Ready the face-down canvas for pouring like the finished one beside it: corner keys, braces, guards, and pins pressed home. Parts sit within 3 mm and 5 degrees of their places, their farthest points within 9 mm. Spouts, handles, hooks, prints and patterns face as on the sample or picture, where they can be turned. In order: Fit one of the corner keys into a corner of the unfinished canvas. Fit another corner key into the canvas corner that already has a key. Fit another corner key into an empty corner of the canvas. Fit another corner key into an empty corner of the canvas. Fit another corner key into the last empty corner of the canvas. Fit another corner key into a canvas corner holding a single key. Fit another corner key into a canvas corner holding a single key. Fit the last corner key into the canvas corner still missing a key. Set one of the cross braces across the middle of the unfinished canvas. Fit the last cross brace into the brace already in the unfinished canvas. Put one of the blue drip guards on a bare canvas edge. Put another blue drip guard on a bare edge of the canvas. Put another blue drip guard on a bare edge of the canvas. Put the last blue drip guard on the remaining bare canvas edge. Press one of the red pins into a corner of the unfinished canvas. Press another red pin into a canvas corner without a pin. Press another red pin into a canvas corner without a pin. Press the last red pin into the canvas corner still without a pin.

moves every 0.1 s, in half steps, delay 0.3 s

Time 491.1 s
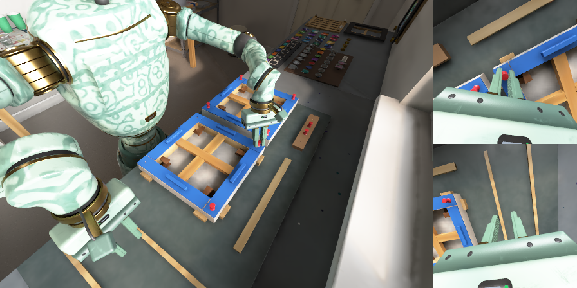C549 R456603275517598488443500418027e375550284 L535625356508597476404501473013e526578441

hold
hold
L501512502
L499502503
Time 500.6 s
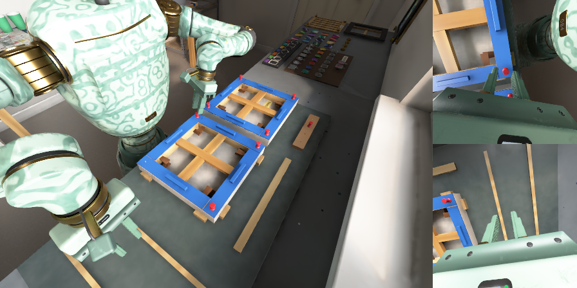C549 R456603274517598488443500418027e375550284 L482617394478596486445500584029e529579464

L635498492500432500500
L638500492500432500500
L636500493499432498500
L636500493501430497500
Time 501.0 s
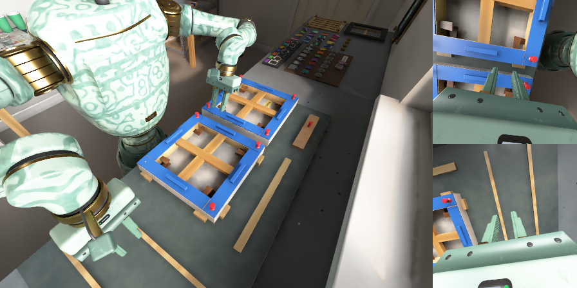C549 R456603275517598488443500418027e375550284 L504615393484596478418499557029e529575474

L636500493501430497500
L634500494501432497500
L634500494499432498500
L634500494499432498500
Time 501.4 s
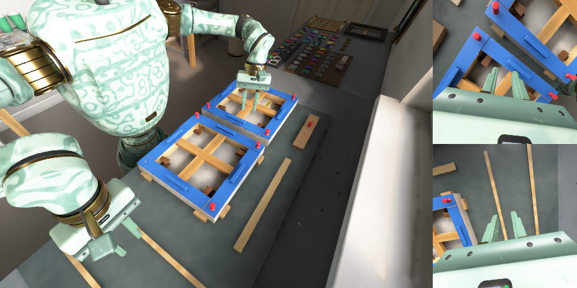C549 R456603275517598488443500418027e375550284 L532615391496597474401499511029e528573477

L636500493499430498500
L634500494502432499500
L625500495502436499500
L610506496501442497500
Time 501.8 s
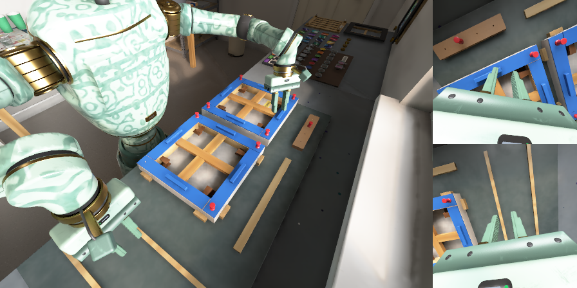C549 R456603275517598488443500418027e375550284 L560615391509597476407499463029e530572471

L580524497501458497500
L550542500501474497500
L524546498501486497500
L508540498
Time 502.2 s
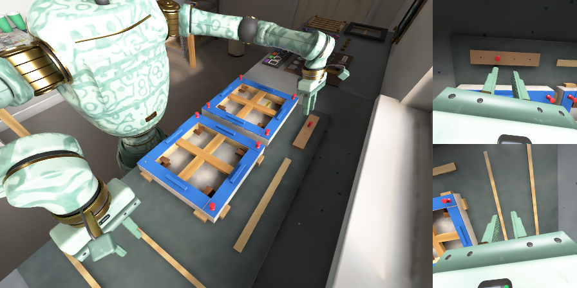C549 R457603274517598488443500418027e375550284 L586616390518597483433500425029e530569454

L499524498
hold
hold
hold
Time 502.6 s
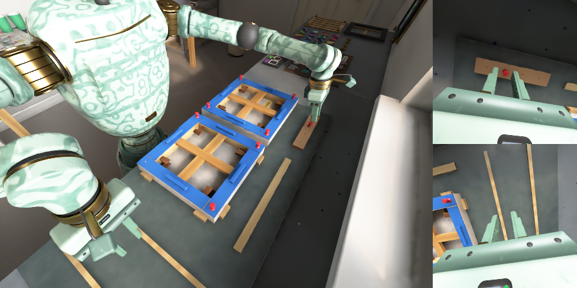C549 R457603275517598488443500418027e375550284 L593624390521597486444500417029e529571447

L496510497
L495518496
L495524496
L498524497499502498500
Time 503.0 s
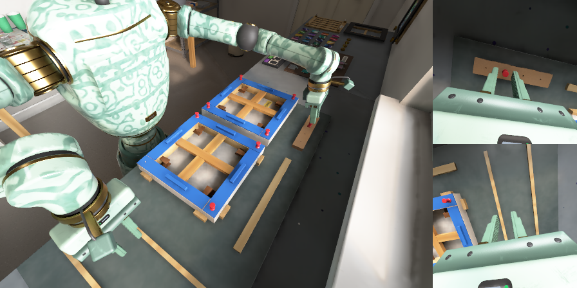C549 R456603274517598488443500418027e375550284 L593625390521597486444501417029e529572447

L498522501
L498516501
L498508501
L500502500500500500471
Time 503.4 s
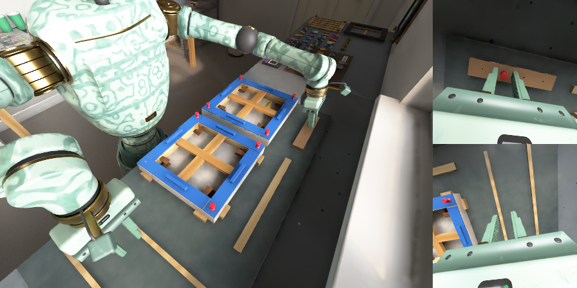C549 R456603274517598488443500418027e375550284 L593631389522597486443501418029e528574446

hold
hold
hold
L498496501
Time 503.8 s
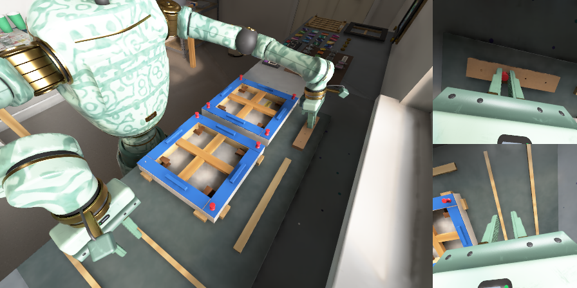C549 R456603274517598488443500418027e375550284 L593632389522597486443501418014e528576446

L498484501
L498464501
L492436498
L481420495500504500500
L454426487500514500500
L426448477501524502500
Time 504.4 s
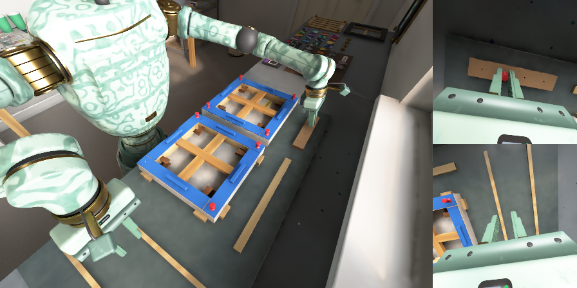C549 R457603274517598488443500418027e375550284 L593629389522597486443501418013e529574447

L397474468501530502500
L379492459501536502500
L369502458501540502500
L367500457499540503500
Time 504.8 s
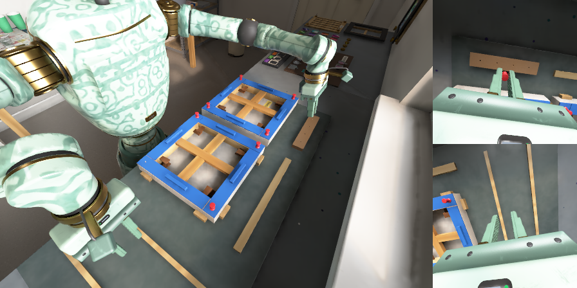C549 R456603275517598488443500418027e375550284 L584615386521596484436501423013e530570453

L367502457499538503500
L368502459501540502500
L367502457501540502500
L367500457501540502500
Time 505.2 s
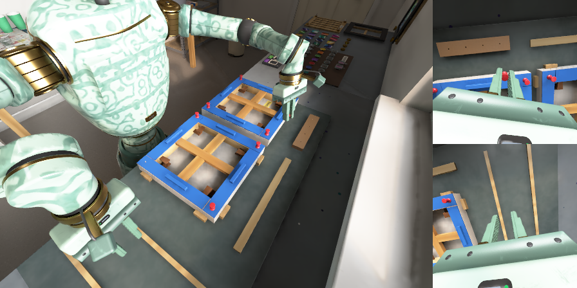C549 R456603274517598488443500418027e375550284 L559614377516597479418501443013e530571457

L368500459501540502500
L368500459501540502500
L368500459499538503500
L368500459499538503500
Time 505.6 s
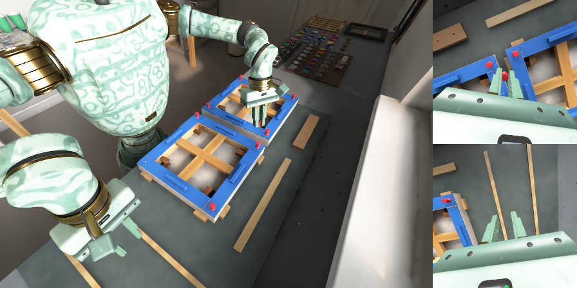C549 R456603274517598488443500418027e375550284 L532614369510597476406501467013e530572453

L368500459501540502500
L370500460500540500500
L370498460500538500500
L370498460499538503500
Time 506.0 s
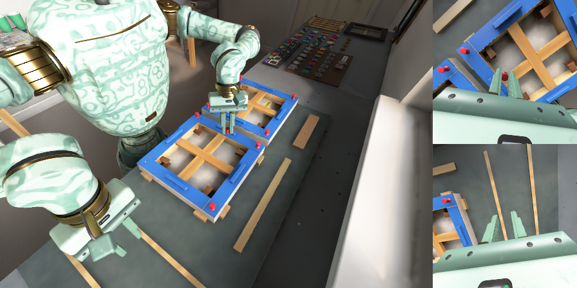C549 R456603274517598488443500418027e375550284 L505614360502597475400501494013e527573441

L371500462501538502500
L371500462500538500500e442510416
L372498463498538501500
L378500465498536501500
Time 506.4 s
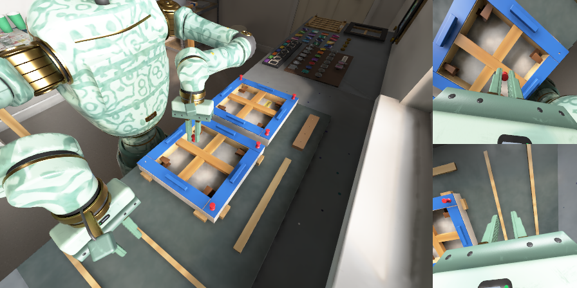C549 R456603274517598488443500418027e375550284 L478614351495597476403500522013e521572424

L401508470498530501500
L428518478500522500500
L461526487
L484530495498504501500
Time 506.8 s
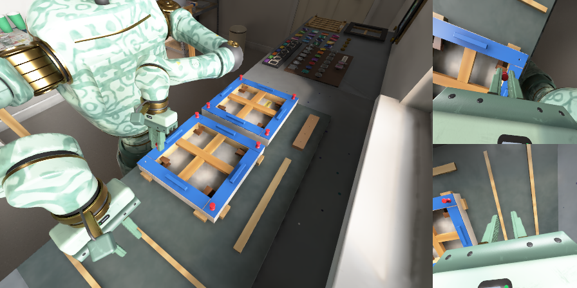C549 R456603274517598488443500418027e375550284 L452614343488597478412500548013e507573406

L496520500
hold
L501500502
hold
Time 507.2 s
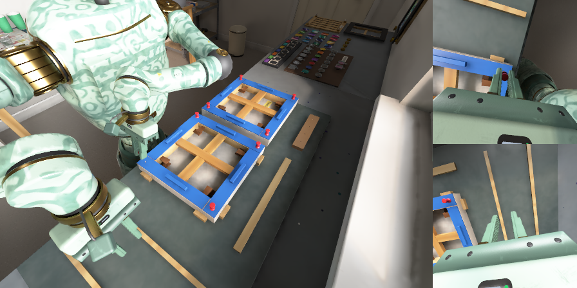C549 R456603274517598488443500418027e375550284 L442619340486597480418500557013e500577401

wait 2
L500506500498500501500
L501516502497500502500
L501520502e500528509
L499518503
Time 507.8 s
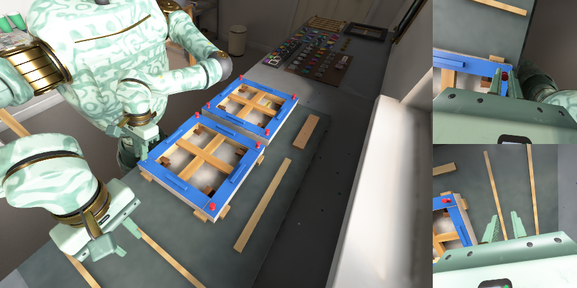C549 R456603274517598488443500418027e375550284 L442621340486597479418500557013e500578401

L500518500
L500522500
L498528501501500502500
L498532501
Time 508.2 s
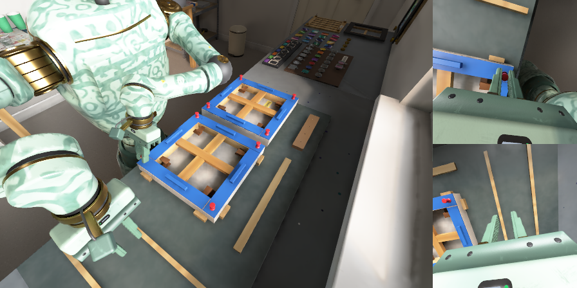C549 R456603274517598488443500418027e375550284 L442624340485596478418500557013e500582403

L498528501
L498524501
hold
hold
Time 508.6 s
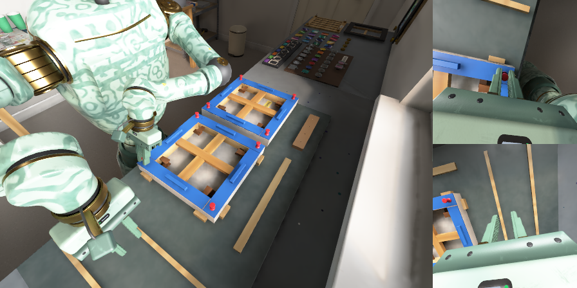C549 R456603275517598488443500418027e375550284 L442626340484596477418500557013e500584403

L499512503
L499500503
L499498503
L499498503502500499516
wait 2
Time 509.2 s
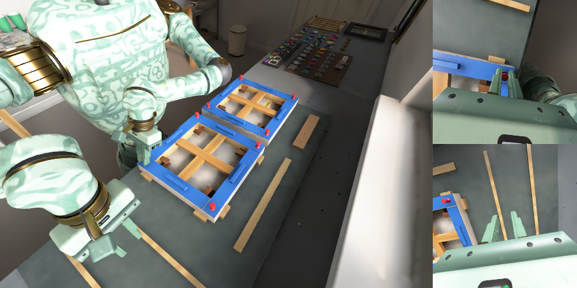C549 R456603274517598488443500418027e375550284 L442626340484596478418500557013e501584403

hold
L501496502
L499484503
L498466501
L500436500
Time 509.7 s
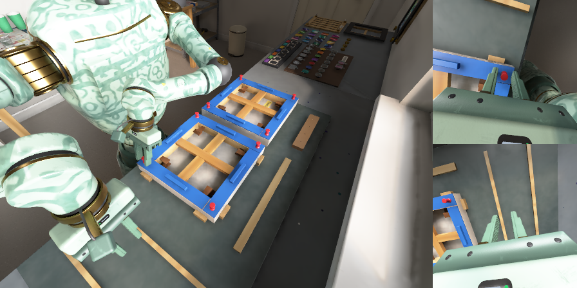C549 R456603274517598488443500418027e375550284 L442626340485596478418500557029e500583403

L504412503500498500500
L518408515500494500500e520436503
L536422528500486500531
L565452547500476500500
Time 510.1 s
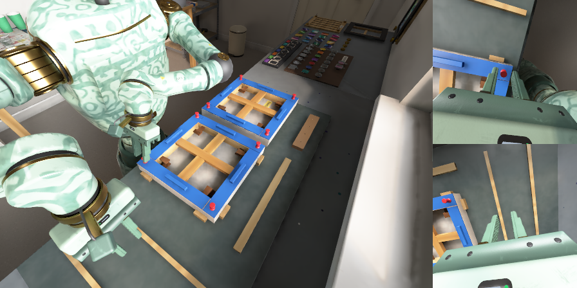C549 R456603274517598488443500418027e375550284 L442619340485596478418500557029e501578402

L588478561502466499500
L604494573503462501500e574482589
L608500575503460501500e568490597
L609502577504458500500e563490605
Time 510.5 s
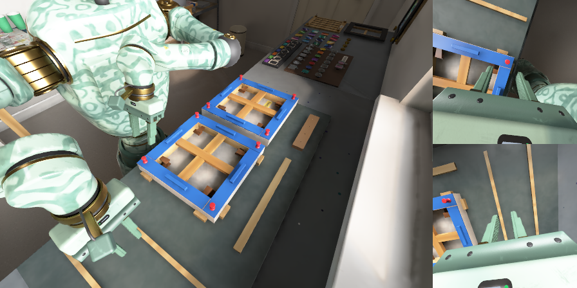C549 R456603274517598488443500418027e375550284 L449603345487596476413500548060e508566406

L610502579503458498500e551488609
L610502579503458498500e545490614
L610502579503458501500e534492619
L608502580503458501500e525496619
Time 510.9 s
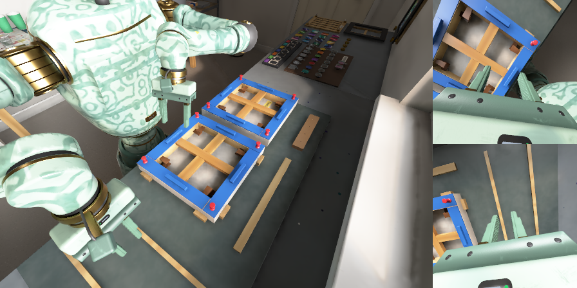C549 R457603274517598488443500418027e375550284 L471602360494597475402499522060e523563426

L610502579504458500500
L610502579504458500500
L610502579503460498500
L601502575502462499500
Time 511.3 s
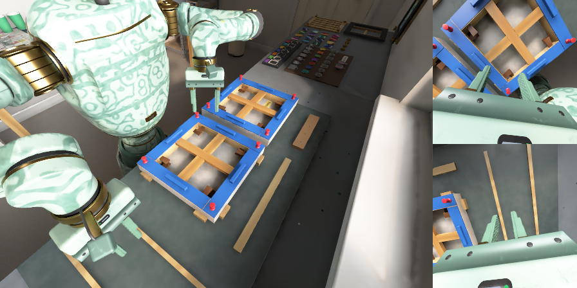C549 R457603274517598488443500418027e375550284 L493602376501597475400499492060e530561450

L589502565503466501500
L565500547503474501500
L540500531502484499500
L519500514
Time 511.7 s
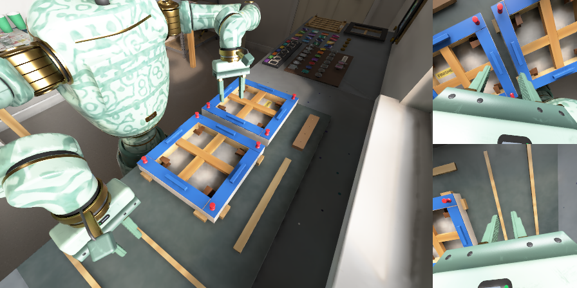C549 R456603275517598488443500418027e375550284 L515603392508597478406499465060e530561473

hold
hold
hold
hold
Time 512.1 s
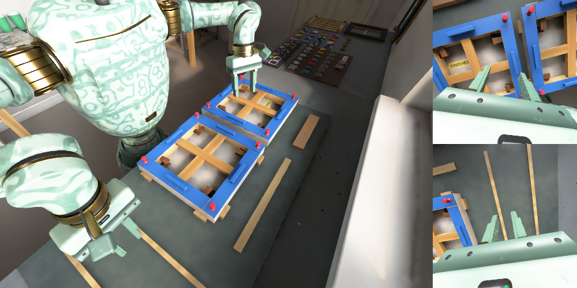C549 R456603274517598488443500418027e375550284 L525603399510597480412499453060e528561481

hold
hold
hold
hold
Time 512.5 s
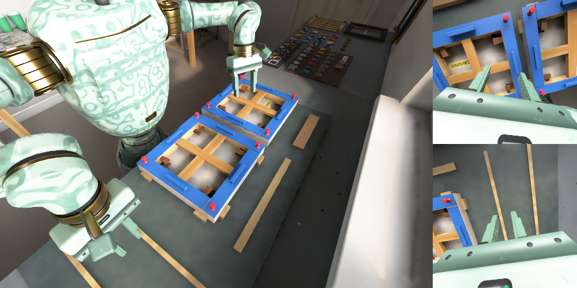C549 R456603274517598488443500418027e375550284 L525603399510597480412500453060e528561481

hold
hold
hold
hold
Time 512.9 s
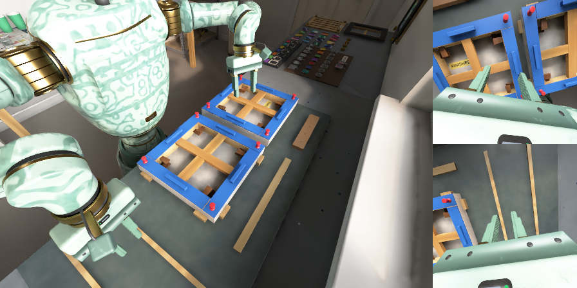C549 R456603274517598488443500418027e375550284 L525603399510597480412500453060e528561481

done
